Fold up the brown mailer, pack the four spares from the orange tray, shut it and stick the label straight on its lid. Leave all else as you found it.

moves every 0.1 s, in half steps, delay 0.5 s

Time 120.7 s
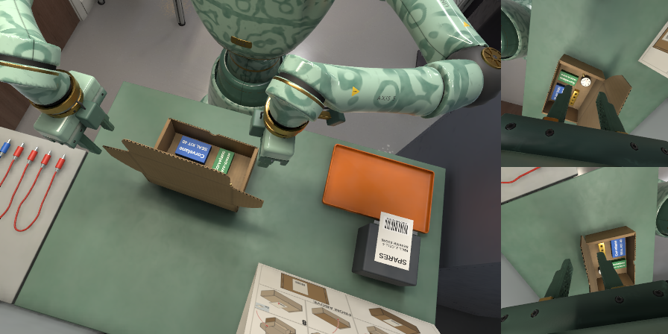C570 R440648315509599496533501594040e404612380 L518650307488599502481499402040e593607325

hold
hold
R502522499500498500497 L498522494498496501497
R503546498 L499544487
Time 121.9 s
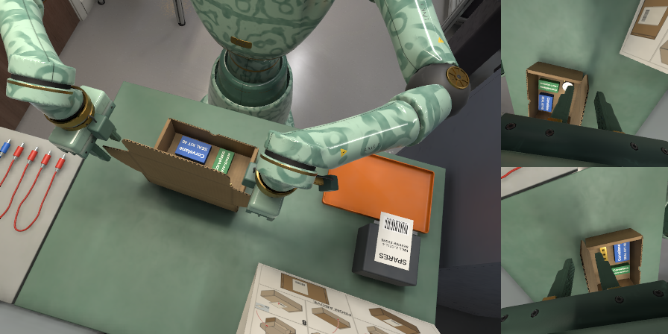C570 R441659314510599497532500595031e405620381 L515661289490599503469500405031e583615323

hold
R501498502500500500497 L501498502500500500497
hold
R500500500500500500497 L501500502500500500497
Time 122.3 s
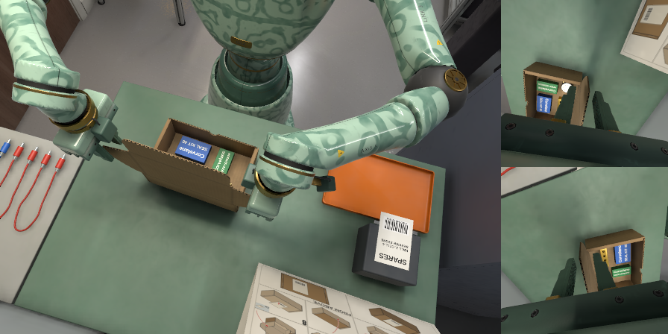C570 R441660314510599497532500595028e405620381 L515662290490599502470499405028e583615323

hold
R501500502500500500497 L500498500500500500497
R501498502
R501498502500500500497 L501498502500500500497
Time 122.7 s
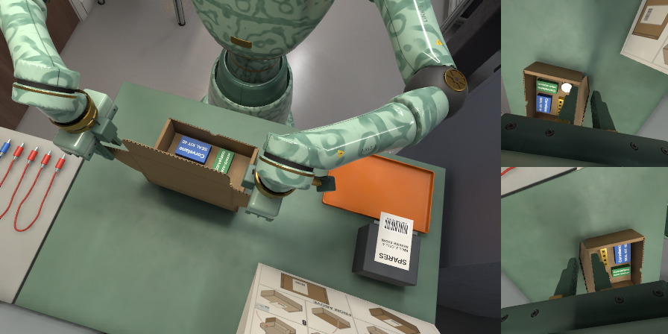C570 R441659314510599497532500595022e405620381 L515662290490599502469499405022e583615323

hold
R498498501500500500497 L501500502500500500497
hold
R501500502500500500497 L500500500500500500497
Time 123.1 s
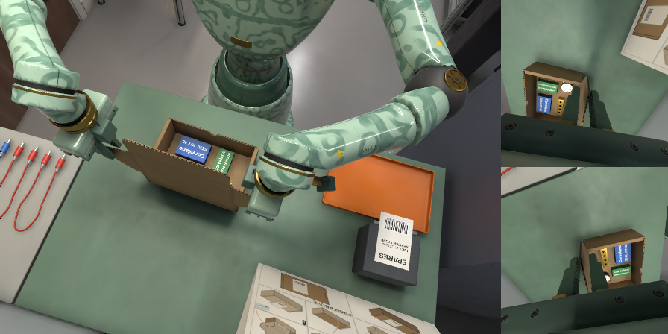C570 R441660314510599497532500595016e405620381 L515662289490599503469499405016e583615323

R501500502
R501498502500500500497 L499498503500500500497
hold
hold
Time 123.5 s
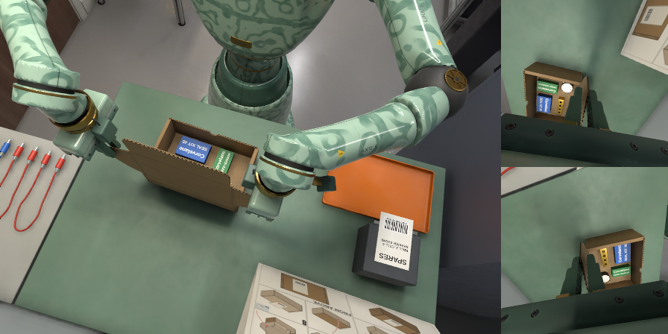C570 R441660314510599497532500595010e405620381 L515662290490599503469499405010e583615323

R501498502
L500498500
R501498502500500500508 L500498500498500501508
hold
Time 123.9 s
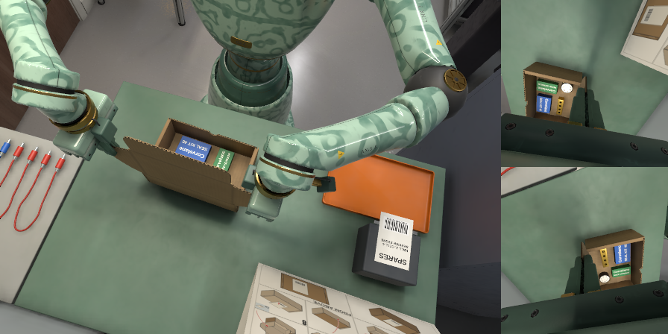C570 R441660314509599497532500595002e405620381 L515662290490599503470500405002e583615323

hold
hold
hold
R504498507500516500500 L501498509500484500500
R506498513500532500500 L502498515500470500500
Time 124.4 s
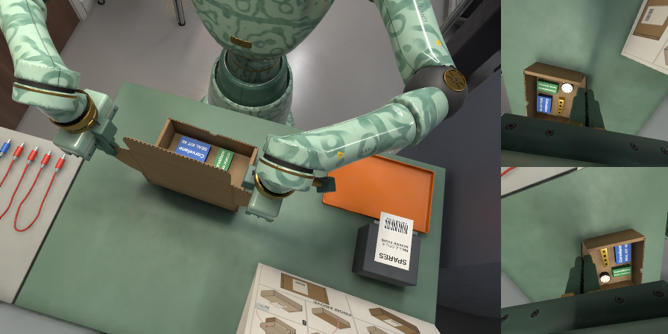C570 R441660314509599496532501595002e405620381 L515662289490599503469500405002e583615323

R508498516500538500500 L500498519500462500500
R510498515502538499500 L499498517501462502500
R511498514502538499500 L497500518501462502500
R513498513502538499500 L496500519501462502500
R513498513502538499500 L494500520501462502500
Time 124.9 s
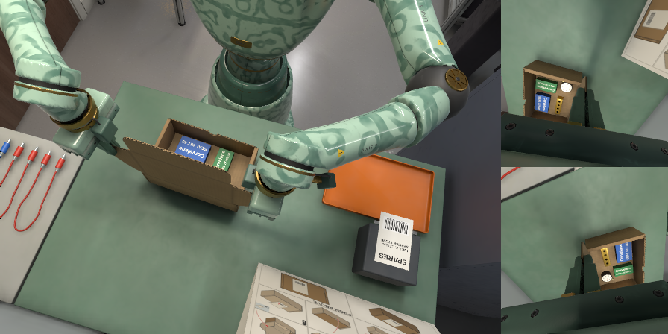C570 R441660315509599495543501590002e404620382 L515662291490599502480500402003e585614323

R515498512502538499500e497496502 L493500519501462502500
R515498512500538500500 L493500519501462502500
R515498509500538500500 L491500520501464502500
R517498508502538499500 L490500518501462502500
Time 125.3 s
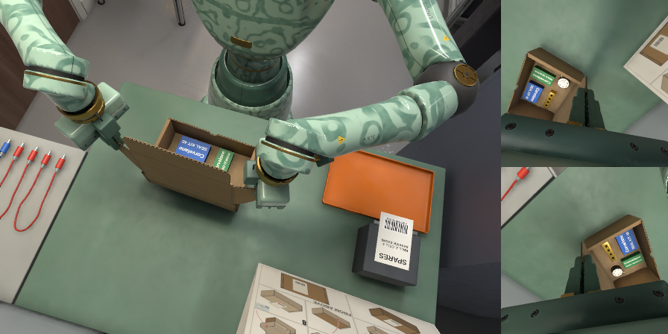C570 R443660318507599493567501575002e401618384 L515662294490599498508499400003e587612324

R516498507502538499500 L489500516501462502500
R515498502500538500500 L486500511501464502500e489498497
R514498496500538500500 L483502506501464502500
R514500491497538499500 L481502503499462503500
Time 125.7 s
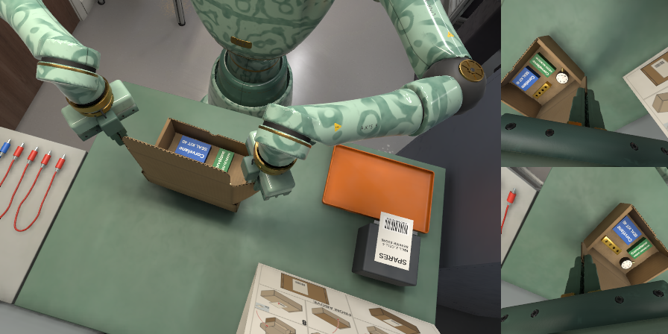C570 R445660320505599491585501553002e401616384 L514662298490599496536499407003e588610324

R516500492496538500500 L481504503497462502500
R516502492493536500500 L482504505495464503500
R515502493491536501500 L483506506494466506500
R516504495490536499500 L483506506493466507500
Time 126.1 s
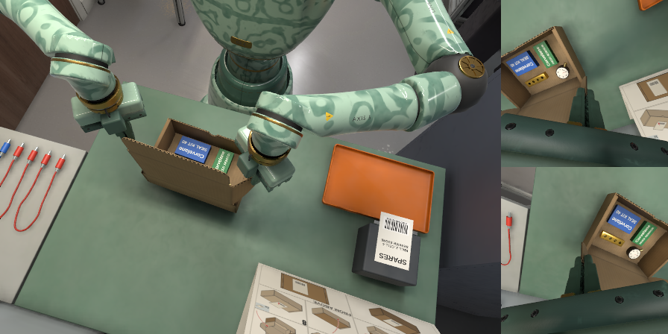C570 R448660321502599490596501527002e402613383 L512662300492599493560500420003e586609323

R516504495488536500500 L483508506491466508500
R516506495487534501500 L481508507489466509500
R516508495484534501500 L484510508488466510500
R517510497479530501500 L485514507482472513500
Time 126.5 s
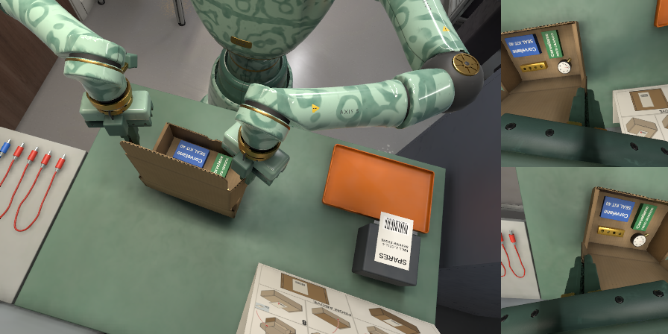C570 R451660319498599485600502499002e403611381 L508662300492599487580498440003e583607323

R513514499475524502500 L488516507481478514500
R509510499484512501500 L493512507488486510500
hold
R502502499499500498500
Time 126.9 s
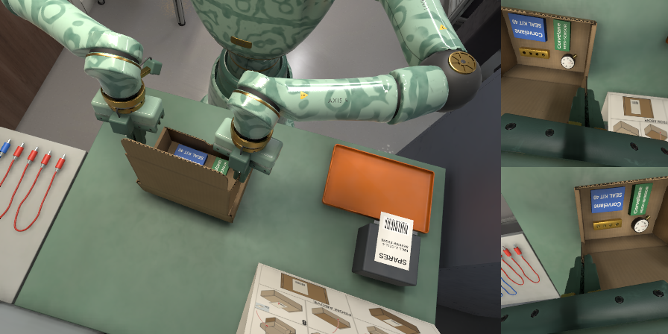C570 R454662318492597476596501472002e404609380 L505664301491597476593499463003e582606323

hold
hold
R501512502487500506500 L498512501486502504500
R502522503475500509500 L499522503475502509500
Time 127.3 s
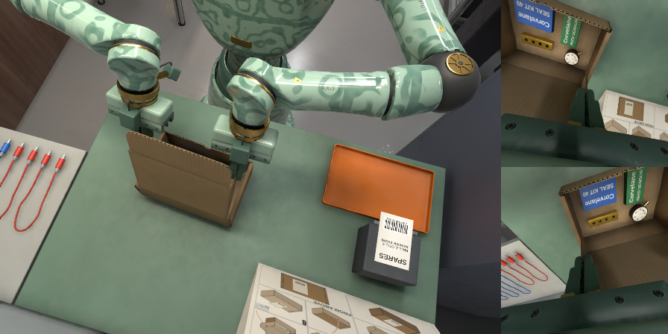C570 R455663318487593466592499462002e404610380 L504665302489593466597502474003e582607323

R503526505469498510500 L499528506470502512500
R503528505469498510500e494540509 L499528506470500512500
R503530508470498509500 L501528509470500512500
R506532513470498509500 L504530514470502512500
R505532516469498510500 L502530515469502510500
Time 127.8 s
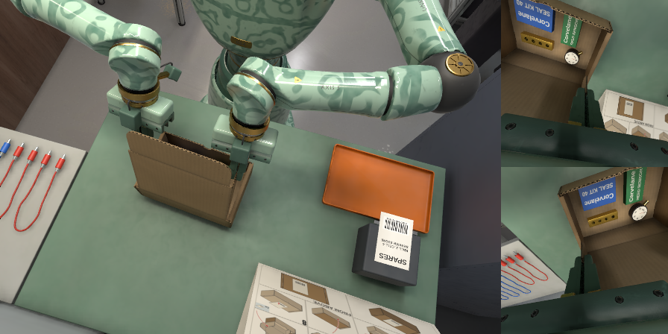C570 R455664318485590460592498461002e403612381 L504667302487590459596502474003e583609323

R507532515470500509500 L502530515470500509500
R506534513470500509500 L501530513470500512500
R505534511470498509500 L502530511470502512500
R505536511470498509500e511546507 L501530509469502510500
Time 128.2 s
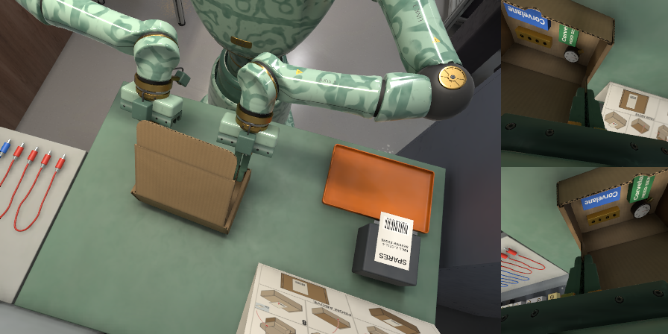C570 R456670320478577440592497462002e402620383 L505673304480577439596504473003e585617323

R504534510473498510500 L500528507471500511500
R504522507484498505500 L499518506483500506500
R503508505 L499502503496502500500
R500492500513498494500 L499486498511502495500e501470490
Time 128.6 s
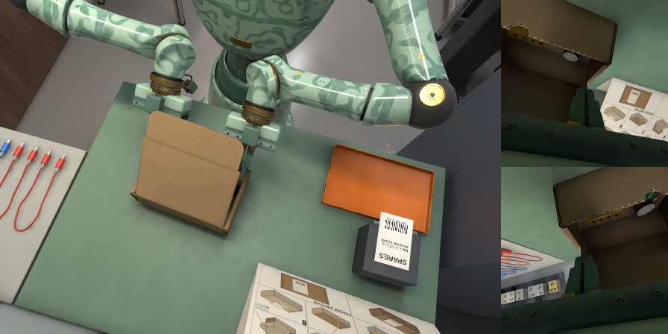C570 R457677322472556422593495463002e404630384 L506680307474556422596506472003e585628325

R500480496527498490500 L497474495525502491500e503450486
R497472492531498490500 L496468493530500488500e505444485
R499470491530500491500 L496468490530500488500e503446489
R498470489529500489500 L496468490530500488500e504446491
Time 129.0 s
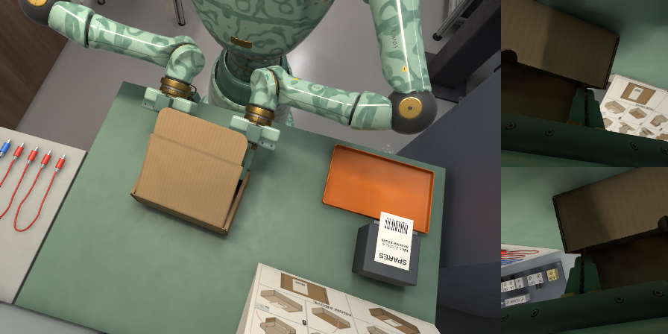C570 R457681323470543415593494464002e406636385 L506684308471544415595506471003e584636327

R499470491527498490500 L496468493529502489500e500450493
R500480496517498494500 L496478498517502494500e500468496
hold
L498494501
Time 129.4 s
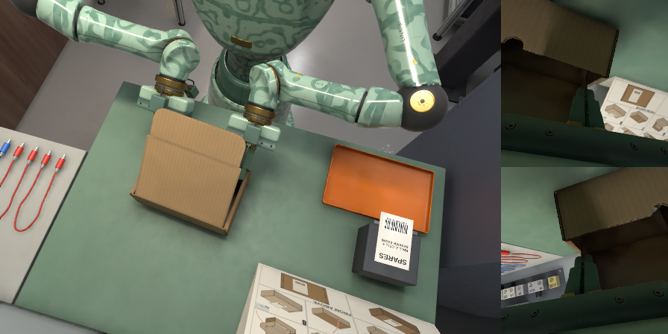C570 R456677322473560425593496463002e403627384 L505679306474560424596505472003e585625324

hold
L499496503498500501524
hold
hold
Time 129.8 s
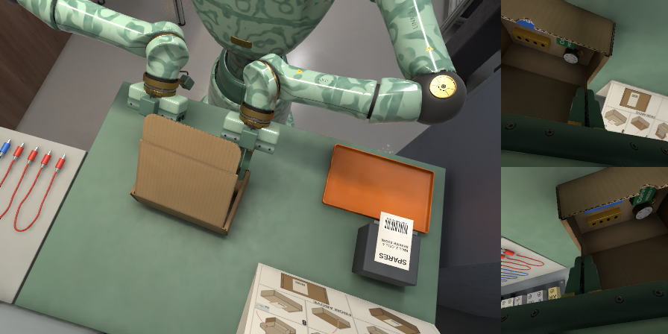C570 R456672321477573436592496462002e402620383 L505675305478573435596504472003e585618323

hold
L504494502
L521472515503504501500
L541452524506508501500
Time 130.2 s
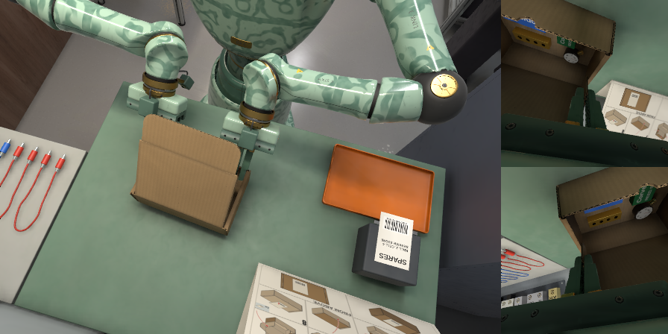C570 R456672320477573436593496462002e403620383 L505674305478573435596504472027e585618323

L550460509510516505500
L550478485517524508474
L540488466521530511500
L523490455521530511500
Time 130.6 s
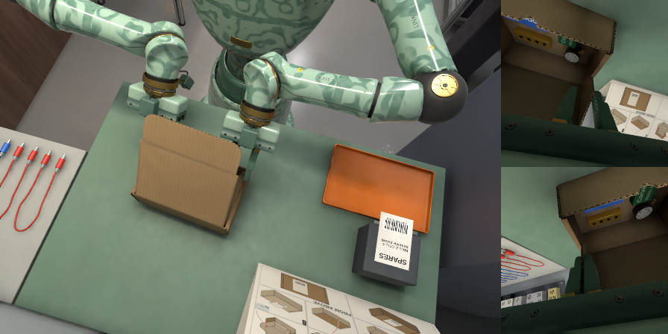C570 R456672321477573436593497462002e403620383 L506672306477573436596505471027e588616324

L500494451519530512500
L482496450519530512500
L474496448519530512500
L470496448519532512500
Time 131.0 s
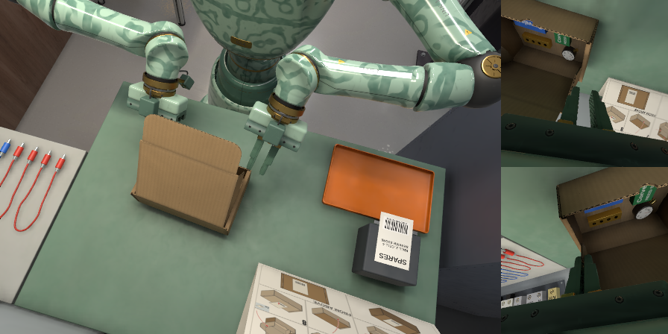C570 R456672321477573436593497462002e403620383 L516666304464578449590514458000e607613331

L469498451521532511500
L468500454520530509500
L463502460518530510500
L456506468519530512500
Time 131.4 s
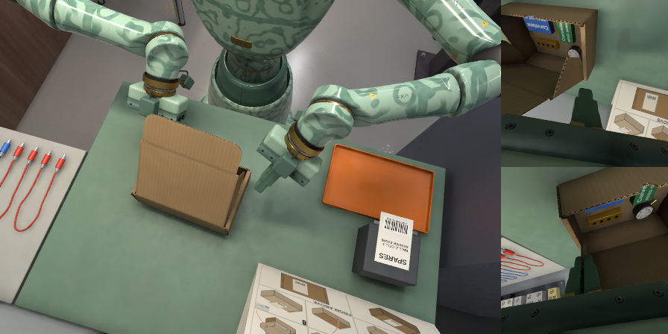C570 R456672321477573436593497462002e403620383 L514666293449581471577528443000e610612333

L451510486519530512500
L446516504519528512500
L439520515515524509500
L431524522511518507500
